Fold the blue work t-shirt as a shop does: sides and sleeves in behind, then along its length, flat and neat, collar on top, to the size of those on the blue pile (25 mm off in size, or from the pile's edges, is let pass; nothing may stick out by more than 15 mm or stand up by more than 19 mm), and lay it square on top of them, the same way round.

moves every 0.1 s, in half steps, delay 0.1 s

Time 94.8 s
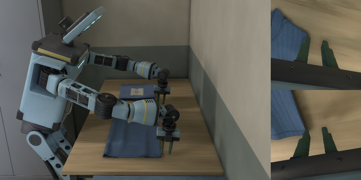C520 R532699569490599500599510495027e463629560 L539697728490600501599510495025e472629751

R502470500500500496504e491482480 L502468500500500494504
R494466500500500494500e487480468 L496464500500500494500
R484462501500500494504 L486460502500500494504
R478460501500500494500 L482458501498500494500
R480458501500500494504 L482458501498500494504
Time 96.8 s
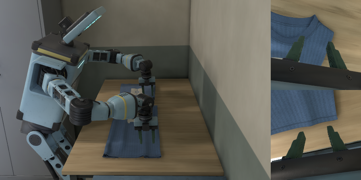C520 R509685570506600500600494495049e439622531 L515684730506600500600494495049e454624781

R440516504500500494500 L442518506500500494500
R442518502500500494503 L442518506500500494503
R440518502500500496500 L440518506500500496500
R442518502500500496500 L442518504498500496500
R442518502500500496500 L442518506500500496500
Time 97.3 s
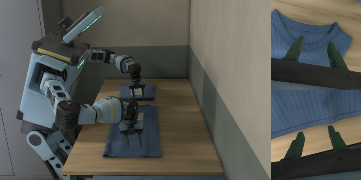C520 R493690571511599499599489495052e426622524 L499689731511599500599489494052e443626790

R442518502500500496500 L444518506500500496500
R452520502500500496500 L454518503500500496500
R464522501500500496503 L464522501
R470524503 L470524501500500498500
R470524501500500498500 L470524501500500496500
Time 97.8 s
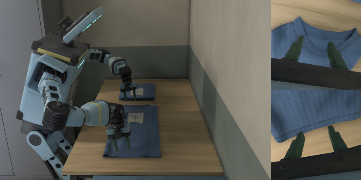C520 R479695572515599499599485495052e416621520 L486694732515599499599485494052e435626796

R470522501500500498500 L468524501
R470520501500500496503 L470520501500500498500
R472514501500500498503 L472512501
R472506501 L472506501
R472502501 L472502501
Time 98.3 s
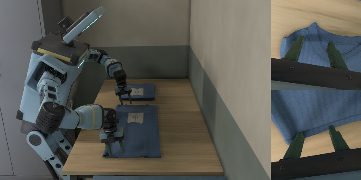C520 R471701572518598499598482495055e411621518 L478700733517599499598483494052e430627798

R472500501 L472500501
R472500501 L474500501
R472502501 L472502501
R474502503 L472502501
R474500501 L472500501
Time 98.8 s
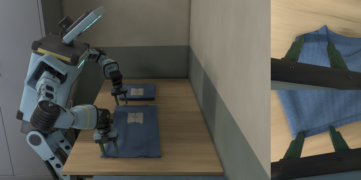C520 R464701572518598499598482495055e407619517 L470700733517599499598483494052e426626800

R472500501 L472500501
R474498501 L474498501
R482486501500500502500 L482486501500500502500
R490472500500500504500 L492472500500500504500
R494464500500500504500 L496464500500500504500e502478504
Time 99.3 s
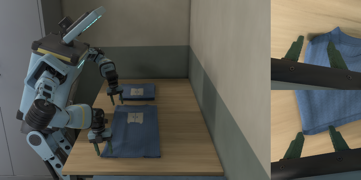C520 R457700572517599499598483495055e403617516 L463699733517599499598483495052e422625801

R498464500500500504500 L498462500500500504500
R504466502500500506500 L504466500500500506500
R512468500500500508500 L512470500500500508500
R516470499500500508500 L516470499500500508500
R516470499500500508500 L516470499500500508500
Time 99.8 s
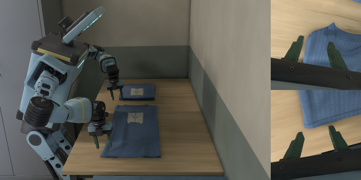C520 R457690572512599499599488495055e402614516 L464690733512599500599488494052e424620802

R514470500500500508500 L514470500500500508500
R514472500500500508500 L514472500500500508500
R508484500 L508482498
R504494500
L500500500
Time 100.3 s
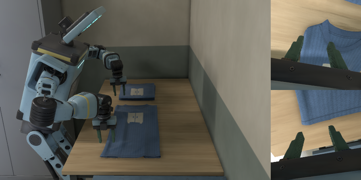C520 R461683572506600500600494495055e406614516 L468682733505600500600495494052e427619801

hold
hold
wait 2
R500502500 L500502500
hold
hold
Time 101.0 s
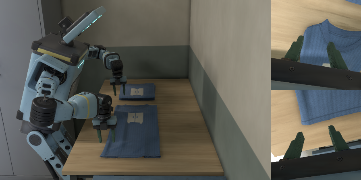C520 R461683572506600499600494495055e406614516 L468682733505600500600495494052e427619801

hold
R500506500
R500514502500500502500
R500528504
R500538506500500504500
R500544506e518512505
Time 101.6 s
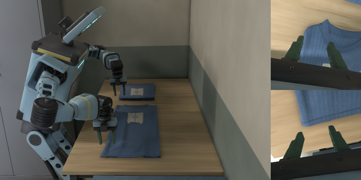C520 R461686573505600499600495495055e407616517 L468683733505600500600495494052e427619801

R500548506500500504500
R500544506502500504500
R498542504
R500530502500500502500
R500520502
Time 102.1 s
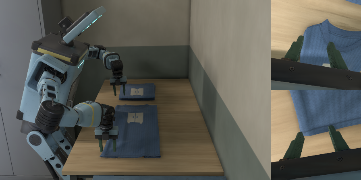C520 R461699574501600500600499495055e411620518 L468683733505600500600495494052e427619801

hold
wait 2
R500500500
hold
R500502500
R500504500
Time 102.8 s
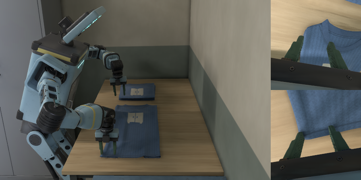C520 R461701575500600500600500495055e412621519 L468683733505600500600495494052e427619801

R500504500
R500504500
R500504500
R500504500
R500504502500500500497
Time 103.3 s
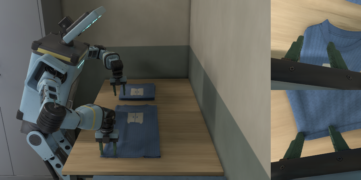C520 R461702575500600500600500495055e413622519 L468683733505600500600495494052e427619801

R500504502
R500504500
hold
R504504498
R508504498
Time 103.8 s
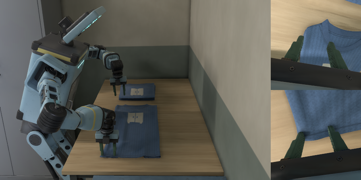C520 R461703575500600500600500495052e413622519 L468683733505600500600495494052e427619801

R510504498500500500503
R512504498500500500503
R512504498500500500503
R510502498500500500497
R510502498
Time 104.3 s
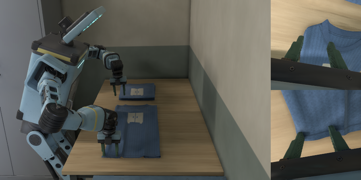C520 R464704574500600500600500495052e414623520 L468683733505600500600495494052e427619801

R512504498
R512504498
R510502498
R506504500
R504504500500500500503
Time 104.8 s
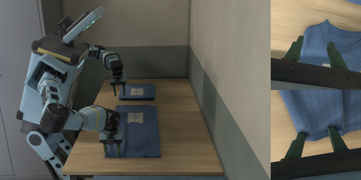C520 R466704574500600500600500495052e415624520 L468683733505600500600495494052e427619801

hold
hold
R500504498500502502497
hold
R498504500500500500500
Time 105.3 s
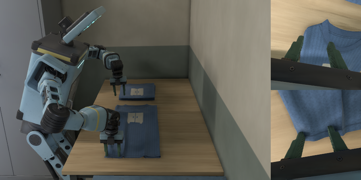C520 R467704574500600500600500494052e416624520 L468683733505600500600495494052e427619801

hold
hold
R500492500
R498480500500500502503
R498462498
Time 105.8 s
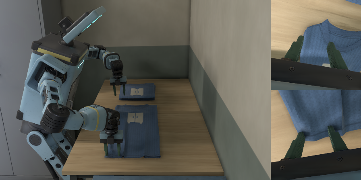C520 R467703574501600500600499494052e416624520 L468683733505600500600495494052e427619801

R500446500
R500440500
R500442500
R500454500
R500470502
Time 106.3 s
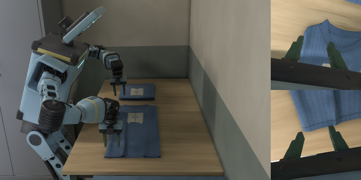C520 R467688574500600500600500494055e414619519 L468683733505600500600495494052e427619801

R500486500
hold
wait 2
R500500502500502500500 L502500498500502500500
R500500506 L504500496
R500500510500506500500 L508500490500506500500
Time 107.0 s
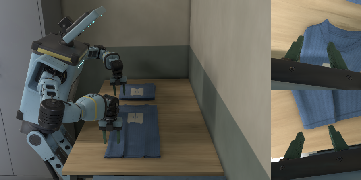C520 R466686574500600500600500494055e413618518 L468683733505600500600495494052e427619800

R498502514500508500500 L511502484500508500500
R499502520500512500500 L515502477500512500500
R499502526500514500500 L517502471500514500500
R499500530500516500500 L521502465500516500500
R497502532500520500500 L525502461500520500500
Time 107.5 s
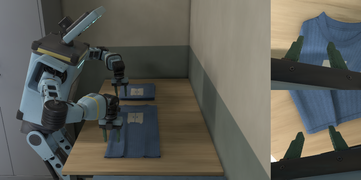C520 R466686579500600500599500485055e416620520 L471683728505600499599495485052e433622797

R497502536500522500500 L529504457500522500500
R497502542500524500500 L531504453500524502500
R499502546500526500500 L534504449500528502500
R498502548500528500500e541514523 L536504445502530500503
R498502552500530500500 L538504443502530500500
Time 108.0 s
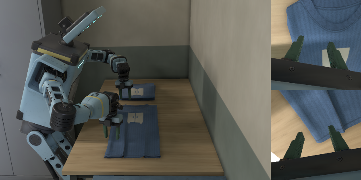C520 R466686589500600500593500464055e424624523 L479684716503600499593496464052e446626788

R498502554498532500500 L540504439500530500500
R496502556498534502500 L540506437500532500500
R496502558500534500500 L542506437500534500500
R498502560500534500500 L544506435500534500500e548498436
R498502560500534500500 L544504433500534500500
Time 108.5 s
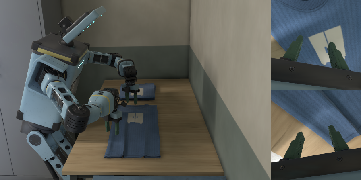C520 R465687604500600500578500438055e436631532 L490685699502600499578497437055e460630772

R498504560500536500500 L544504433500536500500
R496504560500536500500 L544506431500536500500
R496502558500536500500 L544504433500534498500
R498502558500534500500 L542504435500534498500
R498502558500534500500 L542506437500534500500
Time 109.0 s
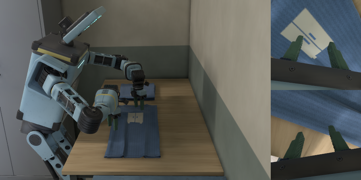C520 R464687621500600500553500415055e447639545 L502686681501600499553498415055e471629753

R498502554500532498500 L540506439500532500500
R498502552500530498500e526516549 L538504441500530500500
R498504550500530500500e528504547 L536504445502530500500
R498502548500528500500e525502543 L534504449502528498500
R497502544500526500500e523498541 L533504453500526498500
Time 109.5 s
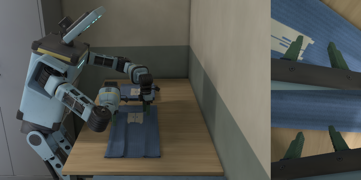C520 R463688636500600500526500403055e455644559 L513687664500600500526500403055e476628733

R497502540500522500500e523490535 L529504457500522500500
R499500536500520500500e519494531 L527502461500520500500
R499502530500518500500e511504530 L523504465500518500500
R497502526500516500500 L519504469500516500500
R499500522500512500500 L515502475500512498500
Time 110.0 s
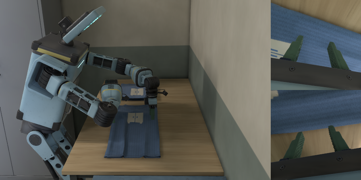C520 R462688646500600500505500400055e461643569 L520688653499600500505500400055e477627716

R499500518500510500500 L511502482500510498500
R500500512e506498508 L508500490500506500500
R500500506502504498500e508490502 L506500492500504500500
R500500502e506492500
R500500500500500500500e502496500
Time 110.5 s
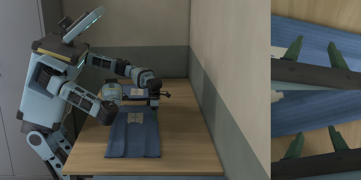C520 R462689651500600500497500400055e462643573 L523689648499600500497500400055e476626709

hold
hold
R500508500 L500508500
R500516500 L502516500
R500528498 L502528500
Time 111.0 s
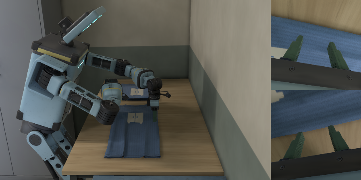C520 R462689651500600500497500400055e462643573 L523689648500600500496500400055e476626709

R500536498 L504536500
R500542500 L506540500
R500540500 L506538500
R500530500 L504530500
R500520500500502500500 L502520500
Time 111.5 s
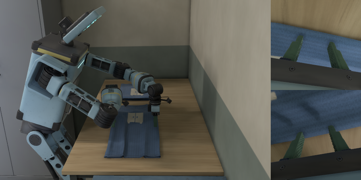C520 R462699651500600500497500400055e460647573 L524698648500600500496500400055e474630705

L500510500
R500502500 L500504500
hold
hold
R498502500 L500502500
R500504500 L500504500
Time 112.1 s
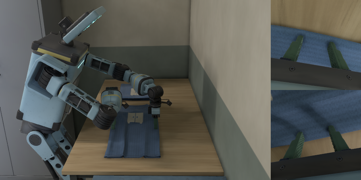C520 R462701650500600500496500400055e459649573 L525701648500600500496500400055e473632704

R500506500 L500506500
R500506500 L500508500
R500506500 L500508500
R500506500 L500508500
R500508500 L500508500
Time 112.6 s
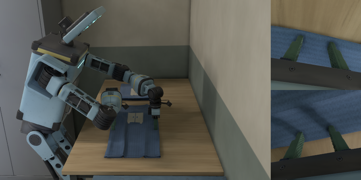C520 R462703650500600500496500400055e459649573 L525702648500600500496500400055e472632703

R500508500
R502506500
R502506500
R500506500
L500508500
hold
hold
L500506500
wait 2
R502506500500500502496 L500506502500500500496
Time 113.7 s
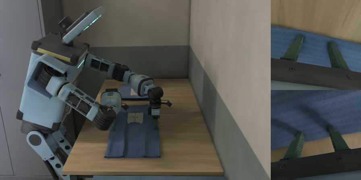C520 R462704651500600500496500400055e458650573 L525702648500600500496500400055e472632702

R502506502 L500506504
R500506504500500500493 L500506506498500500491
R500506504 L500506506
R500506504498500500496 L500508506500500502497
R500506506 L500508506
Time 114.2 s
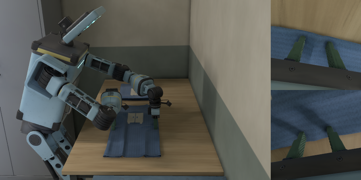C520 R462704651500600500496500400043e458650573 L525702649501600500496500400044e473633704

R500506504500500500496 L500506506500500500495
R500506504 L500506508
R500506504500500502496 L500508508500500502496
R500506506
R500506504500500500495 L500506506500500500496
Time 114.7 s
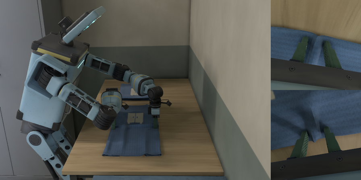C520 R462704653500600500496500400035e459650574 L525702650500600500496500400035e473633705

R500506506 L500508508
R500506506498500500496 L502508508500500500496
L500508508
R500506504500500502496 L500508508500498502496
R502506506 L500508510
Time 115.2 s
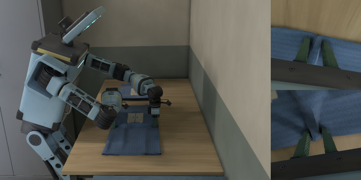C520 R462704654500600500496500400023e459650576 L525702651501600500496500400024e473633707

R502506504500500500496 L500508508500500502495
R500506504 L502508510
R500506504500500500495 L500508508500500500496
R500506506 L500508508
R500506506500500502492 L500508510500500500493
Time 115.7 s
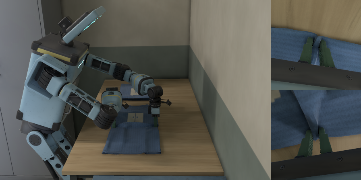C520 R462704655500600500496500400015e459651577 L525702652500600500496500400016e474633708

R500506508500500500492 L500508512
R500506506 L500508510502500502496
L500508508
R500506502500500502500
L502508506500498500500
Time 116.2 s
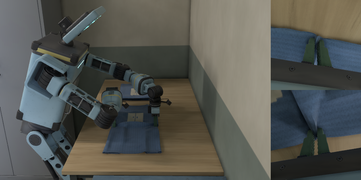C520 R462704656501600500496500400009e460651578 L525702653500600500496500400008e474633710

L502508506500498500497
hold
L500508504502500500497
hold
hold
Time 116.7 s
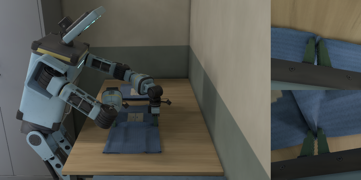C520 R462704656500600500496500400009e460651579 L525702653501600500497500400007e474633710

L500508504500500502500
hold
hold
R500502502 L500502506
R500496502 L500496508
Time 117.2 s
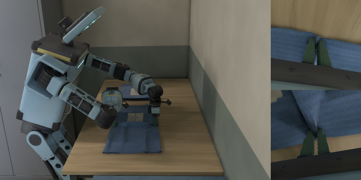C520 R462704656500600500496500400009e460651579 L525702653500600500496500400007e474633710

R500490504 L502492508
R500488504 L502488506
R500488504 L500486504
R500486506 L500486504
R501476516504498500500 L501478516504500500500
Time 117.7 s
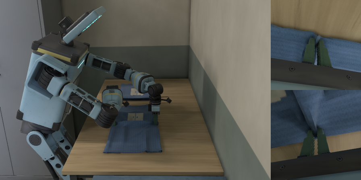C520 R462701657500600500496500400008e460650579 L525699655500600500496500400007e475632712

R501468528508498500500 L501468528506500500500
R501464534508500500500 L501464534508500502500
R501464536508500500500 L501464534508500502500
R499466534508500500500 L503464534508500500500
R499466534508500500500 L503464534508500500500
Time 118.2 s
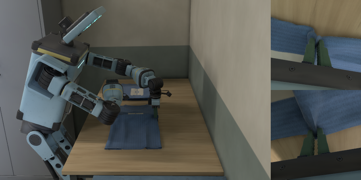C520 R462692665500600507497507400008e463648584 L526690663500600506496506400007e476628718

R501464536508500500500 L501464534508500500500
R503464536508500500500 L501464534508502500500
R501464534508500500500 L501464536508502500500
R501466534508500500500 L501466536510500502500
R501464536510500500500e511484522 L501464534510500502500
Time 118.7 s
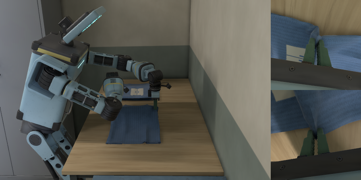C520 R463682674500599514496514401008e465646590 L526680672500599514496514401007e478623725

R501464534510500500500 L501464534508500500500e505472518
R501464534508500500500 L503464534508500500500
R501464536508500500500 L503462534508500500500
R499464536510500500500 L501466536510500500500
R501462534510500500500 L501464536510500500500
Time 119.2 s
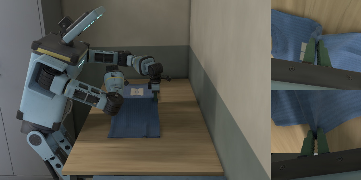C520 R463672684501598522496522402008e467642597 L527670682500598522496522402007e479616730

R501464534508500500500 L501464534508500500500
R501464534508500500500 L501464534508500500500
R501464534508500500500 L501464534510500502500
R501466532508500498500 L503466532510500502500e500468512
R501478520506500498500 L503478518e498474510
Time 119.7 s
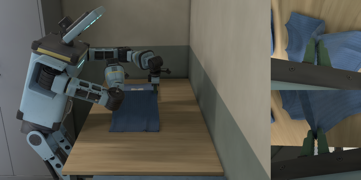C520 R463662693501596529496529404008e469638604 L527660691500596530496530405007e479611735

L500492506
hold
hold
hold
hold
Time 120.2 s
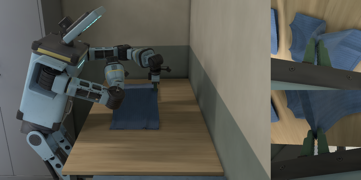C520 R463660695501595531497531405008e469637606 L527659693500595531496531405007e479608736

hold
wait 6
R500488512504500500500 L500488510504500498500e498482506
R501476524508498500500 L501476522506500498500e498466510
R501470528508498500500 L501470528508500500500e498466508
R501472526508500500500 L501474526508500500500e498468506
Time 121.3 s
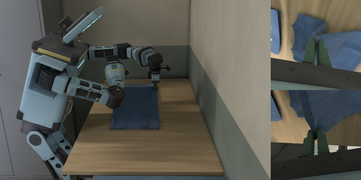C520 R463657697501594534497534406008e469636608 L527656695501594533496533406007e478604737

R501472526508500500500 L501472524510500500500e496462504
R501472526508500500500 L501470524510500500500e494460504
R501470528510500500500 L501470526508500500500e494464506
R501472528510500500500 L501472526508500500500e494468506
R501472526508500500500 L501472526508500500500e494468504
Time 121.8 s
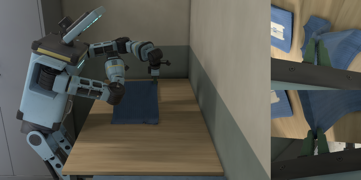C520 R464650704501591541497541409008e469633613 L527648702501591541497541409007e477594739

R501470526508500500500 L501470526510500500500e492466502
R501470526510500500500 L501470526510500500500e492468502
R499472526510500500500 L501472524508500500500e492470502
R501472526508500500500 L501472524508500500500e492468500
R501470528508500500500 L503468526508500500500e492470500
